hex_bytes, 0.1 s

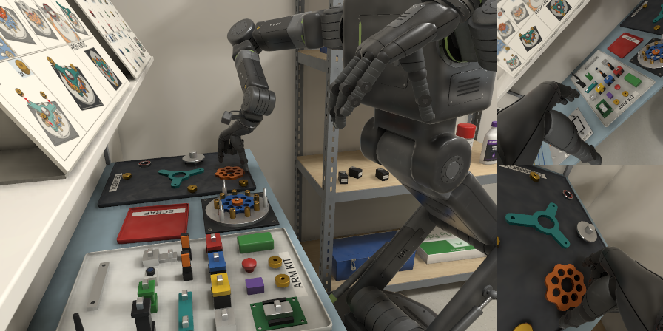R -66 415 1045, 1 100 -1, -71 1 70, 65, tips 15 -8 124, 15 101 125, 6 43 74, -10 40 66, -21 39 60. L 172 133 489, 1 100 0, 100 -1 -3, 96, tips 15 12 123, 21 -106 124, 4 -106 125, -13 -107 122, -28 -104 102. Base. Camera 1185, -2 38 93, 100 4 0

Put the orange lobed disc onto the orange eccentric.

8067FF836800800800540800800800800800800800800800800800800800800800800800800800800800000800800800800800800800800800800800800800800800800800800
